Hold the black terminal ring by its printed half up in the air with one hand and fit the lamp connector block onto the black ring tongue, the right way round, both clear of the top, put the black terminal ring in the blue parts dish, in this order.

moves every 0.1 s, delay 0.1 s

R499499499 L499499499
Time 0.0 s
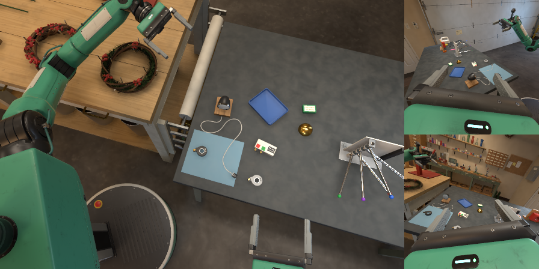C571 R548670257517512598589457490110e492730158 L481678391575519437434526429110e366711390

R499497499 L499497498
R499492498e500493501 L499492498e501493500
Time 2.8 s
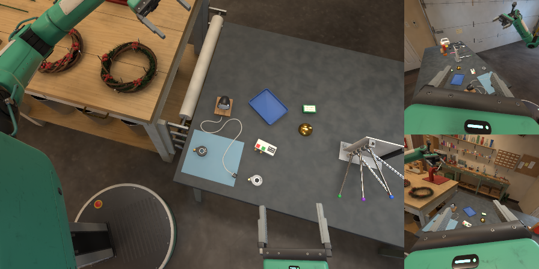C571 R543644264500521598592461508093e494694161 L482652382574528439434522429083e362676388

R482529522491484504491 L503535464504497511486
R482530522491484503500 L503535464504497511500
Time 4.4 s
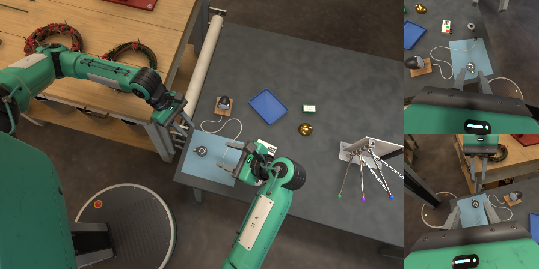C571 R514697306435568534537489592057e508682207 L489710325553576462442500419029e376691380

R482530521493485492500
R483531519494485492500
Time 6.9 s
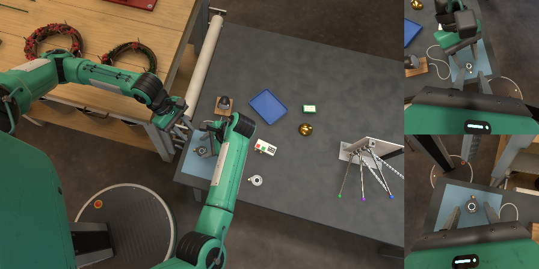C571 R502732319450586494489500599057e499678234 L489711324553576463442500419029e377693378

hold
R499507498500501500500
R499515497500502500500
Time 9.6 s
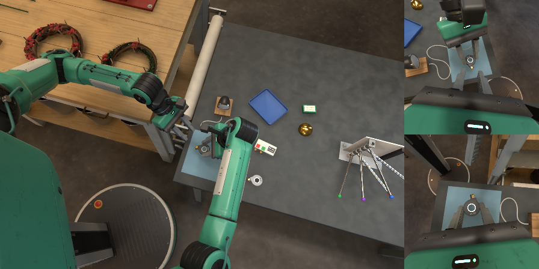C571 R505724315451587504507500600038e504680222 L489711324553576463442500419029e379695376

R535482466500519501500 L528505478e533537458
R537488465500519501500 L534507473e539540445
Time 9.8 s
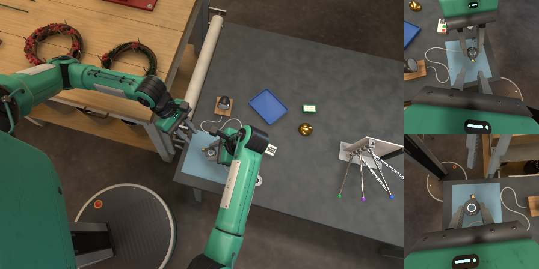C571 R512719308451587511522500598038e507681213 L494712320553576463442500419029e386703368

R537492465500519500500 L537508471e541537437
R536493465499519500500 L537508471501500500500e541529437
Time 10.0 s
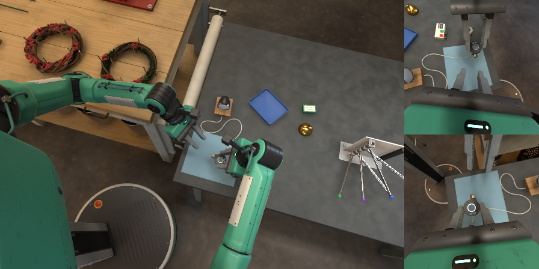C571 R521717301453586518536500593038e509681204 L503714314552576462442499419029e394711354

R536494465499519500500 L537509471e538518449
R536494466500518500500 L536512472e535511454
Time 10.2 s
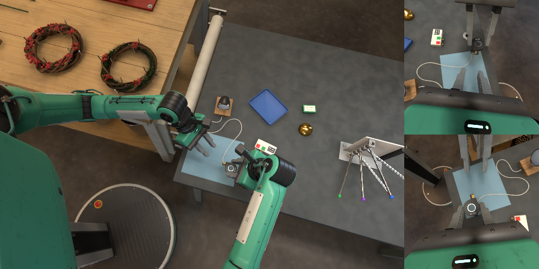C571 R529716293456586524549500587038e510681196 L511716308552577462442500419029e403715342

R531495471500516500500 L533517475e528507462
R525496476500513500500 L528520478
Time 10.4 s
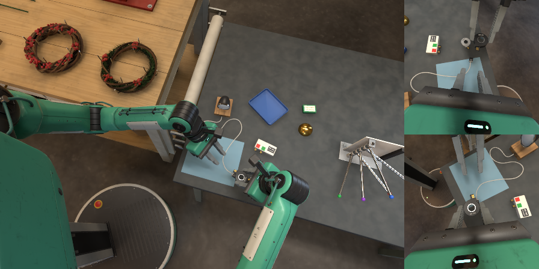C571 R536715286460586530560500580038e510681190 L519719303552577462442499419029e409717334

R517497483500509499500 L520522485
R511497489500506499500 L512522492
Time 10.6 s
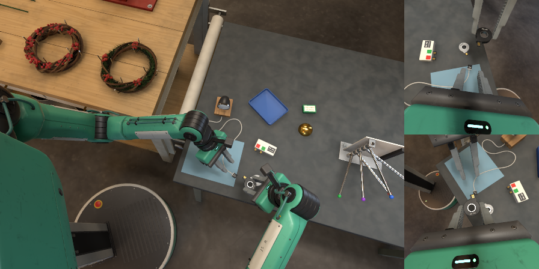C571 R542714281463586534567500574038e511681186 L525724298552577463442500419029e412717330

R505498495500503500500 L506518496
L502513499
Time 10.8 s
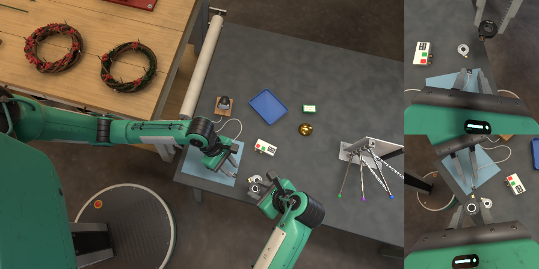C571 R544714279464587535570500572038e511680184 L527729296552577463442500419029e412718328

L500507500
hold
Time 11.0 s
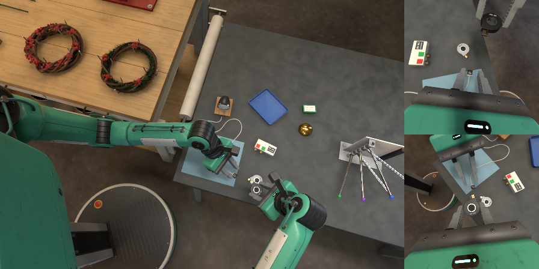C571 R544714279464586535570500571038e511680184 L528732296552577463442500418029e412718328

hold
hold
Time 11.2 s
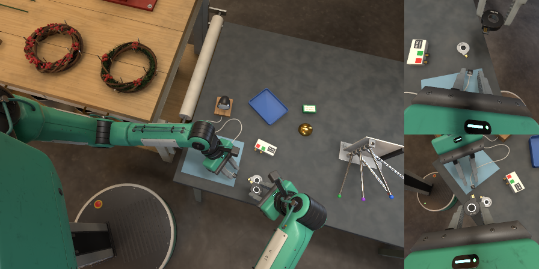C571 R544714279464586535570500572038e511680184 L528732296552577463442500418029e412718328

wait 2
R498499501 L499499501
hold
R499499501 L499498501
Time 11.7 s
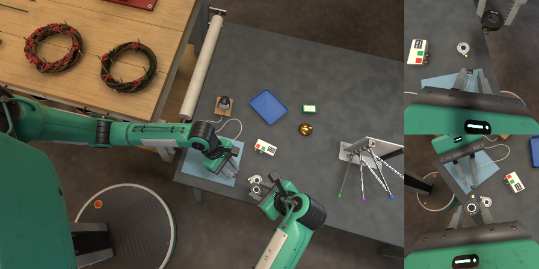C571 R544714279464586535570500572038e511680185 L528732296552577463442500418029e412718328

hold
L499499500
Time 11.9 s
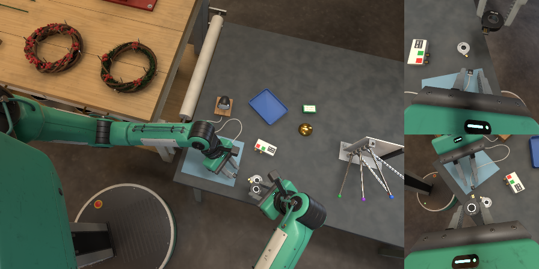C571 R544714280464586535570500572038e511680185 L528732297552577463442500418029e412718328

hold
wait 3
L502509498500502500500
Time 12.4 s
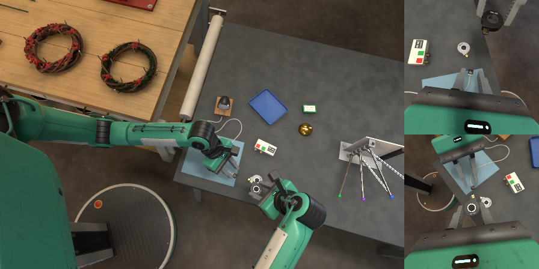C571 R544714280464586535570500572038e511680185 L528732297552577463442500418029e412718328

L504519497501503501500
L504518497
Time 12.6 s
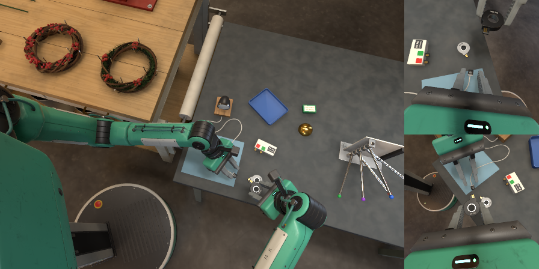C571 R544714280464586535570500572038e511680185 L529735296551577462441500420029e412718328

L503512497
L501507498
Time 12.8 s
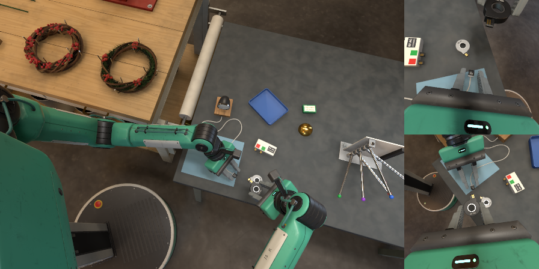C571 R544714280464586535570500572038e511680185 L530738295550578462440500420029e413718327

R498498500 L499505499
L499502500
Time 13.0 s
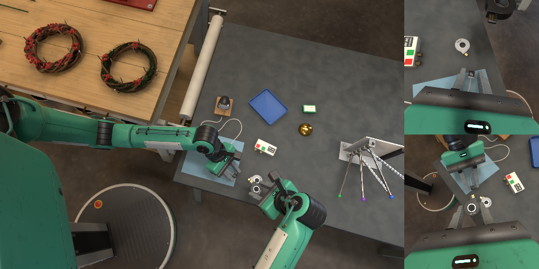C571 R544714279464586535570500572038e511680185 L530740295550578462440500420029e413718327

hold
hold
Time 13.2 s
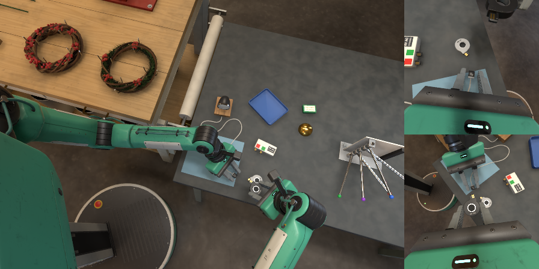C571 R544713279464586535570500572038e511680185 L530740295551577462440500420029e413718327

L499501500e501499504
L499499500500500500483
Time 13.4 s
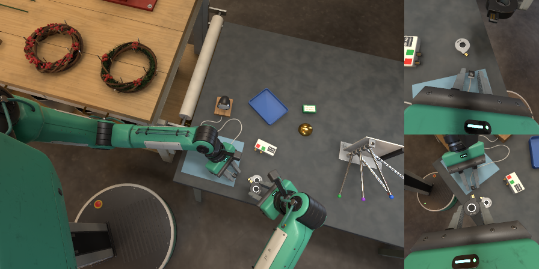C571 R544714280464586535570500572038e511680185 L530740295551577462440500420029e413718327

hold
hold
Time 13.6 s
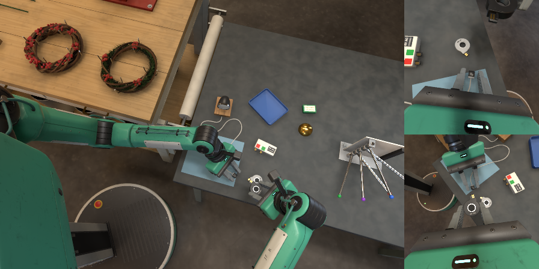C571 R544714280464586535570500572038e511680185 L530740295551577462440500420016e413718328

hold
hold
hold
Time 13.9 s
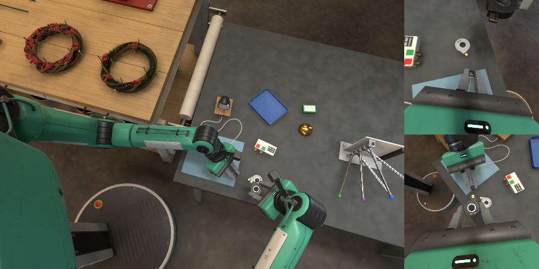C571 R544714280464586535570500572038e511680185 L530740295551577462440500420015e413718328

L498488500500500500493
L497476501500500500493
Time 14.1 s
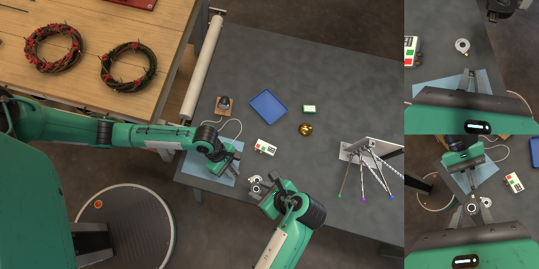C571 R544714280464586535570500572038e511680185 L530738295551577462440500420014e413718328

L493463505500500500493
R497499501 L487457511500501499500
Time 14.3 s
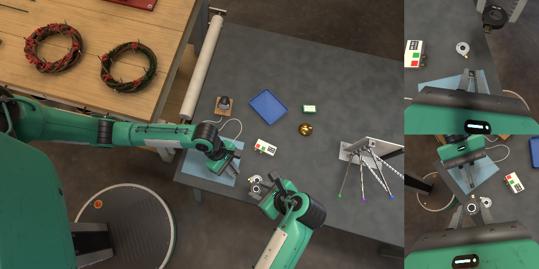C571 R544714280464586535570500572038e511680185 L529730296551577462440500420014e414717329

R489499509 L477461521e494495521
R480499519 L468469529500501500500
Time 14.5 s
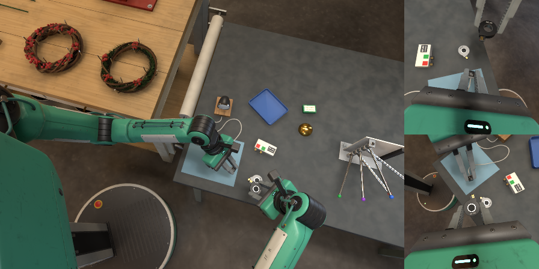C571 R542714281464586535570500572038e510681186 L524722300551577462440501420014e412716333

R470499529 L463479534499502500500
R464499535 L463487535
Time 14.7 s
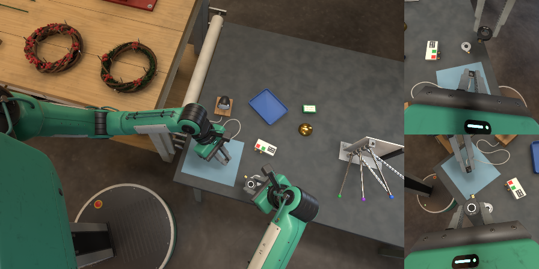C571 R536714287464586535570500572038e510682189 L517717308551577461439501421014e406716338

R463499537 L467490531
R464499535e492508527 L474492524
